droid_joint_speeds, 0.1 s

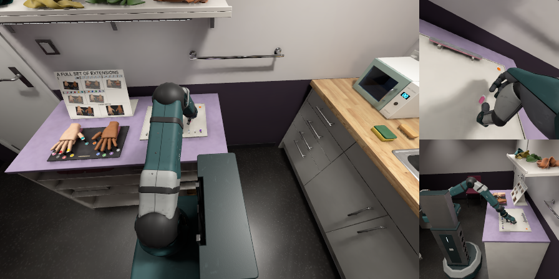R joints 96 55 87 -1 21, 10 -670 26, 20 -9 -98, -39 -92 0, 19, tips 17 23 107, 17 70 108, 6 43 74. Torso joints 656. Base. Head -94 52. Camera -65 98 781, -4 -62 -78, -100 7 0

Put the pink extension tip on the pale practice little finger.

[-0.01, 0.19, -0.07, -0.18, 0.46, 0.80, 0.000, 0.000, 0.000, 0.000, 0.000, 0.000, 0.000, 0.000, 0.000, 0.000, 0.000, 0.000, 0.00, 0.00, 0.00]
